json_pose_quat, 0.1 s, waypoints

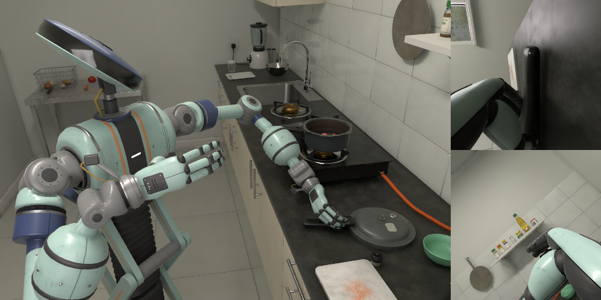R 406 -62 474, -19 98 -4, 93 20 32, 96, tips 15 -12 123, 21 106 124, 4 106 125, -13 107 122. L 547 460 25, 79 27 -55, -34 94 -2, 30, tips 16 -26 124, 22 -69 125, 5 -71 126, -12 -64 122. Camera 894 -551 815, -57 69 -45, 79 61 -5
{"right": {"position": [0.406, -0.062, 0.474], "rotation": [0.456, -0.362, -0.624, -0.521], "gripper": 0.096, "thumb": [0.015, -0.012, 0.123], "index": [0.021, 0.106, 0.124], "middle": [0.004, 0.106, 0.125], "ring": [-0.013, 0.107, 0.122]}, "left": {"position": [0.547, 0.460, 0.025], "rotation": [0.469, -0.156, 0.866, 0.072], "gripper": 0.030, "thumb": [0.016, -0.026, 0.124], "index": [0.022, -0.069, 0.125], "middle": [0.005, -0.071, 0.126], "ring": [-0.012, -0.064, 0.122]}}

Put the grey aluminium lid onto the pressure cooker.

{"right": {"position": [0.405, -0.063, 0.475], "rotation": [0.455, -0.362, -0.625, -0.521]}, "left": {"position": [0.548, 0.461, 0.041], "rotation": [0.534, -0.148, 0.828, 0.083], "gripper": 0.015, "thumb": [0.020, -0.066, 0.105], "index": [0.020, -0.043, 0.115], "middle": [0.005, -0.056, 0.120]}}
